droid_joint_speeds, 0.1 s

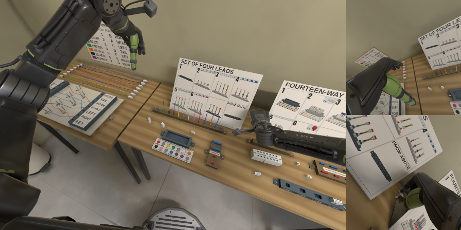R joints 75 54 -114 93 -6 -55 94, 593 -363 865, 41 -37 -84, 91 4 42, 2, tips 15 34 124, 16 57 126, 7 44 66, -10 42 58, -22 41 53. L joints 87 35 -56 90 58 -98 43, 580 186 1180, 0 0 -100, -100 0 0, 96, tips 15 12 123, 21 -106 124, 4 -106 125, -13 -107 122, -28 -104 102. Torso joints 461. Base. Head 6 49. Camera 102 7 1427, 65 7 -75, 10 -99 0

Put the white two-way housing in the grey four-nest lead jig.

[0.04, 0.21, 0.07, 0.35, -0.19, 0.03, 0.07, 1.00, 0.000, 0.000, 0.000, 0.000, 0.000, 0.000, 0.000, 0.000, 0.000, 0.000, 0.000, 0.000, 0.000, 0.000, 0.000, 0.00, 0.00, 0.00, 0.00, 0.00, 0.00, 0.00, 0.00, 0.000, 0.000, 0.000, 0.000, 0.000, 0.000, 0.000, 0.000, 0.000, 0.000, 0.000, 0.000, 0.000, 0.000, 0.000, 0.000, 0.000, 0.000, 0.00, 0.00, 0.00]
